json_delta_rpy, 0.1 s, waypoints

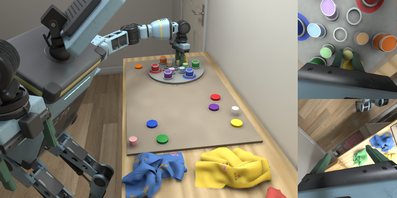R 342 -403 1125, 0 0 -100, 0 100 0, 110. L 379 730 849, -9 -11 -99, -77 64 0, 29. Base. Camera 700 -668 1484, -30 79 -53, 95 32 -6

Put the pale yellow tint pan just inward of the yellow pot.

{"right": {"position": {"x": -0.2, "y": 0.2, "z": 0.2}}, "left": {"position": {"x": 0.0, "y": 0.0, "z": 0.5}, "rotation": {"roll": 0.2, "pitch": 0.0, "yaw": -0.5}, "grip": 0.39}, "base": {"forward": 0.2, "left": -0.4, "turn_left": 0.0}}
